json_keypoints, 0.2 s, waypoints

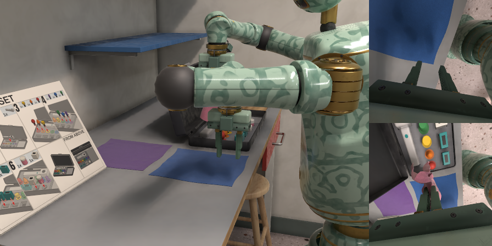R 454 -192 211, 1 0 -100, -100 0 -1, 4. L 352 66 86, 0 0 -100, -100 0 0, 42. Base. Camera 136 1094 469, 31 -91 -27, -95 -31 -1
{"right": {"points": [452.6, -191.4, 330.9, 465.8, -191.9, 211.0, 441.3, -191.8, 210.8]}, "left": {"points": [352.2, 65.1, 206.3, 321.3, 65.7, 86.4, 383.0, 65.6, 86.3]}, "base": [0.0, 0.0, 0.000]}

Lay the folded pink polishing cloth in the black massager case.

{"right": {"points": [451.7, -230.0, 331.3, 463.6, -230.3, 211.5, 443.6, -230.3, 211.2]}, "left": {"points": [351.6, 64.1, 206.6, 320.9, 64.9, 86.5, 382.7, 64.9, 86.6]}}
